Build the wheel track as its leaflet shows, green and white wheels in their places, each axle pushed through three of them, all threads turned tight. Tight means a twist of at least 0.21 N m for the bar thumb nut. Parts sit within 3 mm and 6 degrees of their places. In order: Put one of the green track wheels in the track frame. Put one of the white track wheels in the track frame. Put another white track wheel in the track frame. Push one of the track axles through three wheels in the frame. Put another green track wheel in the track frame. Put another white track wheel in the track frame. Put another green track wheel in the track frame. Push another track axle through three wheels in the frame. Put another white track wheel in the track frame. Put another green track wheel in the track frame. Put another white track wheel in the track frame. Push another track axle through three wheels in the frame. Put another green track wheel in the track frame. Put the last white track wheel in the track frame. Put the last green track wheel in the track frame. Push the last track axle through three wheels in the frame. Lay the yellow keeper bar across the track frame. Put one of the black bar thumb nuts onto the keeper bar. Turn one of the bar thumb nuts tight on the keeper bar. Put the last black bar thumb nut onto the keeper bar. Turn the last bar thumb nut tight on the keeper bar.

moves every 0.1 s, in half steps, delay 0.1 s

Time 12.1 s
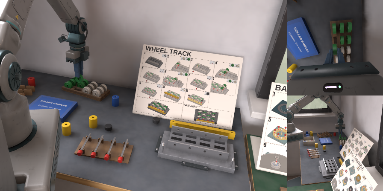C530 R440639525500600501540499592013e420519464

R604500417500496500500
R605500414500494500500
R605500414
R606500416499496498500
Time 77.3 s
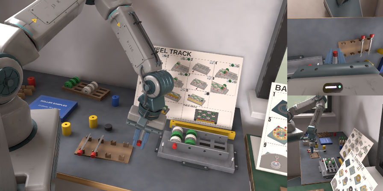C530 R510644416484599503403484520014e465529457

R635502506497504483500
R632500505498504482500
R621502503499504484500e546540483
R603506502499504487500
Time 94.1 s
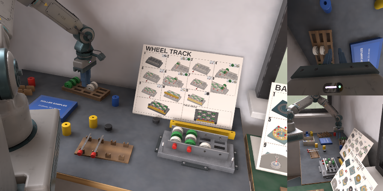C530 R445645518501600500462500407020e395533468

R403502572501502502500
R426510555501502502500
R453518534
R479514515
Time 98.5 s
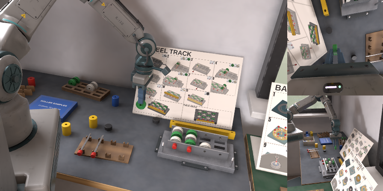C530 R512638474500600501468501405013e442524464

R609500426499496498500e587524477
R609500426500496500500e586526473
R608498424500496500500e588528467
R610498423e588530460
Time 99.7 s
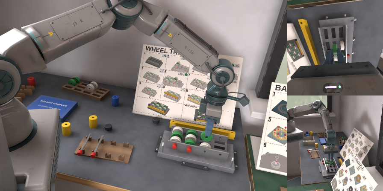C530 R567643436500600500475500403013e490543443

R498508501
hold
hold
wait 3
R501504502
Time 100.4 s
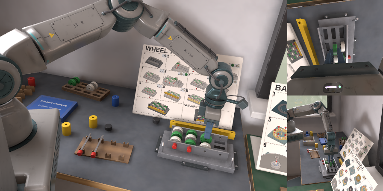C530 R567645436501600500475500403013e490544443

R502508503
R501510502
R500510500
R500510500
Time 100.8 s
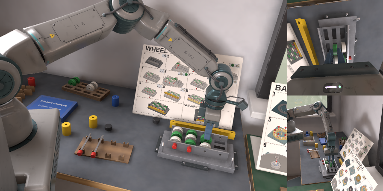C530 R568647436501600500475500403013e491545443

R500510500
hold
hold
hold
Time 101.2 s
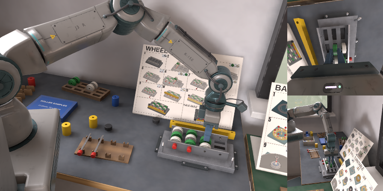C530 R568648436501600500475500403013e491546443

R500506500
R500512500501500502510
R500510500501500502507
hold
hold
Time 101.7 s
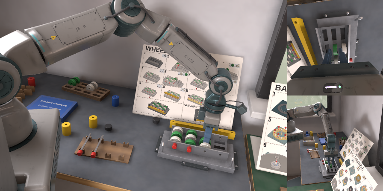C530 R568650436500600501475501403020e492548443

hold
hold
R500488500
R493476504
R465472524
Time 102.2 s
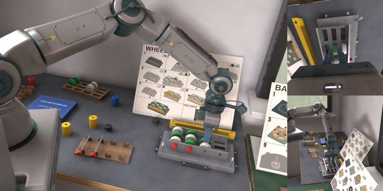C530 R568649436500600501475501403020e492547443

R432478546500502500500
R407488567499504498500e424458556
R399496572e418464558
R395498574498504501500e417468551
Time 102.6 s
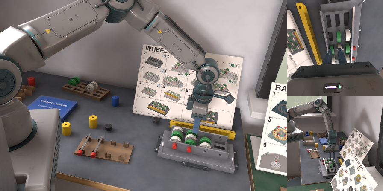C530 R555645445501600501473501404020e481539450

R394498572e419470543
R395500574500504500500e416474540
R395500574500504500500e416478535
R396500576501504502500e417484533
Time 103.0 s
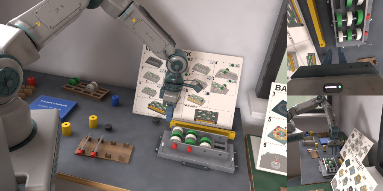C530 R533645461501600500471501404020e463532460

R399500576501504502500
R399500576498504501500
R398500579498504501500
R399498581500504500500
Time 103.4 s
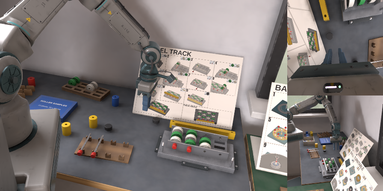C530 R512645477500600500468500405020e445529466

R402500581500504500500
R402500581500504500500
R403500583501504502500
R404500585501504502500e425518511
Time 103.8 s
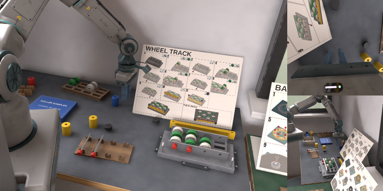C530 R490645494501600500465500406020e428529469

R405500587500504500500
R405500587500504500500
R405500587500504500500
R407500586500504500500
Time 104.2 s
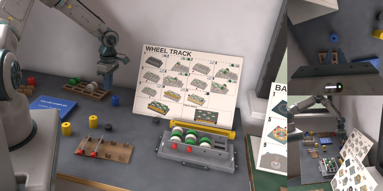C530 R470645512500600500462500408020e412533471

R409502582501504502500
R430510562
R456518539
R481514519
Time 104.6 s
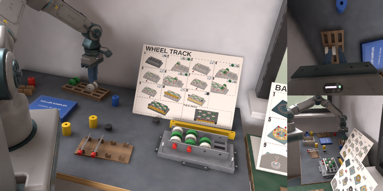C530 R452645528500600500460500409020e403540472

R493506507
hold
hold
hold
hold
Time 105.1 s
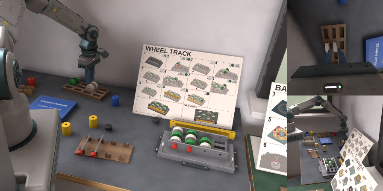C530 R449647531500600500460500409020e402542473

hold
R500514500499502498500e495514503
R501528502e495528508
R501532502
R500524500
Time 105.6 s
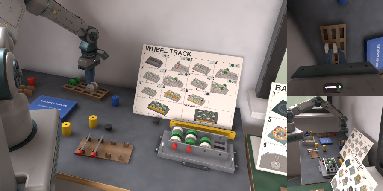C530 R450650531501600500459500409020e402545474

R499512498
hold
R500502500
R502500499500500500486
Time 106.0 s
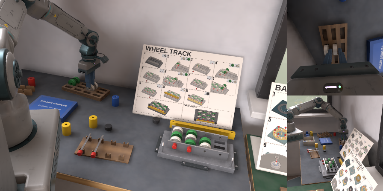C530 R449653531501600500459500409020e402547474

hold
R500500500
hold
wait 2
R500484500
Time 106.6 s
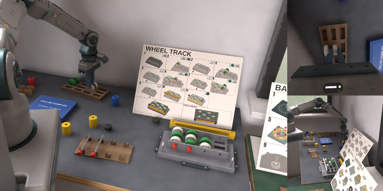C530 R450654531501600500459500409013e402547474

R502464499
R509434495
R520416483500498500500
R553436456
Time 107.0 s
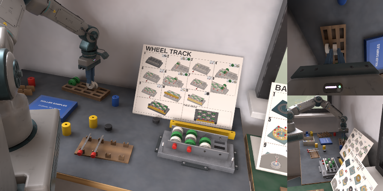C530 R450646531501600500459500409013e402542473

R584472430500496500500e536458490
R599496417e549470496
R603500415500496500500e558472495
R602500414500496500500e565476495
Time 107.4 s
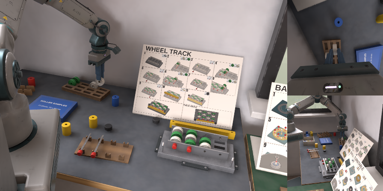C530 R465638518501600500461501408013e408532470

R602500414500496500500
R603500415500496500500
R604498417498494501500
R607498418
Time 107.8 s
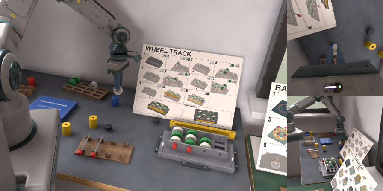C530 R487638500500600501464501407013e423527468

R608500419499496498500
R608500419501496497500e580504486
R607500422500496500500e583510482
R608500424500496500500e588514479
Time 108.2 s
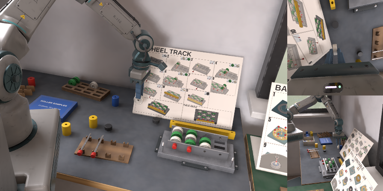C530 R510638483500600500467500406013e441526466

R611500425500496500500e589516473
R611498425500496500500e590522470
R610500427500496500500
R611500429502494499500
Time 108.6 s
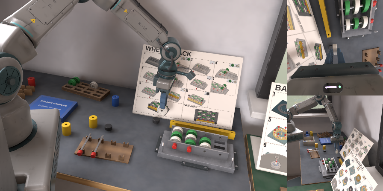C530 R533638467500600500470500405013e460530460

R611500429
R613500428499496498500
R606502432499496498500
R581510448
